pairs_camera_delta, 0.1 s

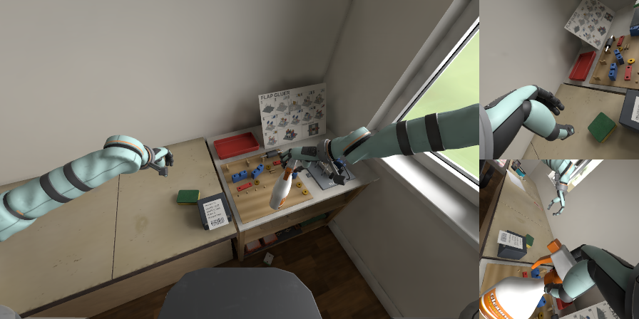R 163 25 584, -17 51 84, -90 -43 9, 25, tips 13 19 104, 18 56 105, 4 58 105. L -240 31 599, 0 64 76, -9 76 -64, 30, tips 13 -18 105, 17 -61 105, 3 -61 105. Base. Head 0 48. Camera 1480, 0 -64 -77

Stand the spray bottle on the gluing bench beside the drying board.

R: position x=+8 y=-2 z=+12 rotation rx=+0.2 ry=+0.0 rz=+0.0 grip=-15 thumb thumb_x=+3 thumb_y=+34 thumb_z=-15 index index_x=-1 index_y=-17 index_z=-6 middle middle_x=+0 middle_y=-14 middle_z=-6 | L: position x=+0 y=+0 z=+0 thumb thumb_x=+0 thumb_y=+0 thumb_z=+0 index index_x=+0 index_y=+0 index_z=+0 middle middle_x=+0 middle_y=+0 middle_z=+0 | base forward=+0 left=+0 turn_left=+0.0
